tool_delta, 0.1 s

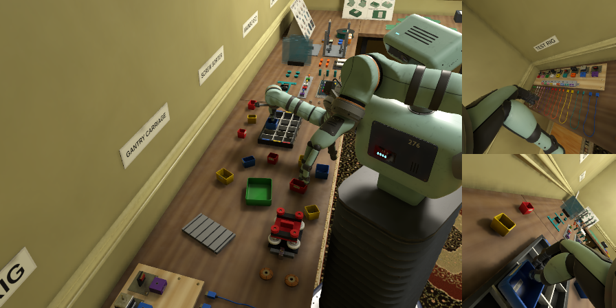R 167 921 1534, 1 100 -2, 21 2 98, 0, tips 13 34 104, 20 46 105, 6 44 105. L 163 471 585, 1 100 0, 76 0 65, 81, tips 13 10 103, 18 -89 104, 3 -90 105. Base. Camera 985, -3 59 81, 100 4 0

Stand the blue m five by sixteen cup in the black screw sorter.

R500500504500500500501t501512496i499495499m499494497 L500500500500500500500 B500500500
